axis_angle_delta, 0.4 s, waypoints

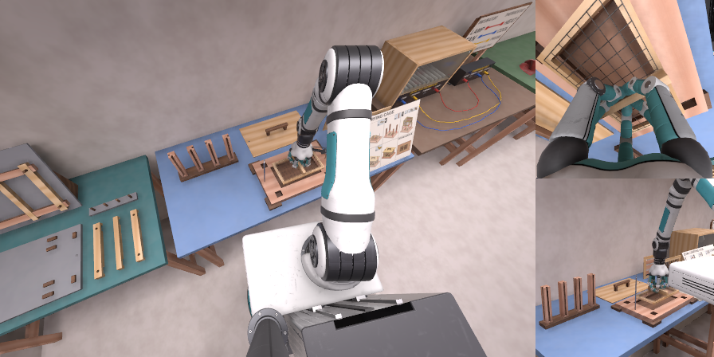R 543 -89 87, 0 0 -100, -23 97 0, 13, tips 0 -10 141, 11 -9 142, 6 15 143, -7 15 143, -11 -9 142. Base. Camera 7 173 937, 49 -10 -87, -19 -98 0

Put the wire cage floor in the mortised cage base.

position: 0.0 0.2 -0.6; rotation: -0.63 0.21 0.75 0.4; gripper: 0.0; thumb: 0.0 1.0 -0.7; index: -1.8 1.1 -1.5; middle: -1.2 -2.3 -1.7; ring: 1.2 -2.2 -1.7; little: 1.8 1.2 -1.5
base: 0.0 0.0 0.0
